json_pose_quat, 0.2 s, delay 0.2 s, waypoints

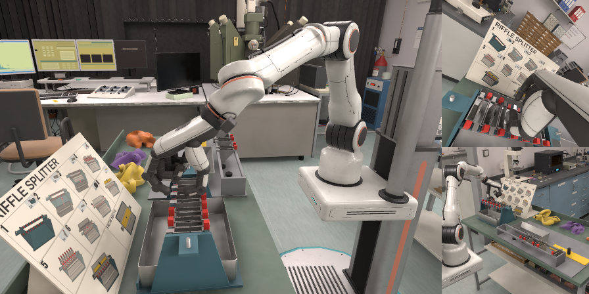R 630 385 174, 2 0 -100, 99 -14 2, 14, tips 24 41 155, 24 92 157, 9 62 105, -14 57 94, -30 55 85. Base. Camera 555 970 509, -4 -94 -35, -100 4 1
{"arm": {"position": [0.630, 0.385, 0.174], "rotation": [0.009, 0.755, 0.655, 0.008], "gripper": 0.014, "thumb": [0.024, 0.041, 0.155], "index": [0.024, 0.092, 0.157], "middle": [0.009, 0.062, 0.105], "ring": [-0.014, 0.057, 0.094], "little": [-0.030, 0.055, 0.085]}, "base": [0.000, 0.000, 0.000]}

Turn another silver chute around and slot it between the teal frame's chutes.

{"arm": {"position": [0.607, 0.317, 0.184], "rotation": [0.011, 0.846, 0.533, 0.002], "middle": [0.008, 0.062, 0.104], "little": [-0.030, 0.056, 0.085]}, "base": [0.000, 0.001, 0.000]}
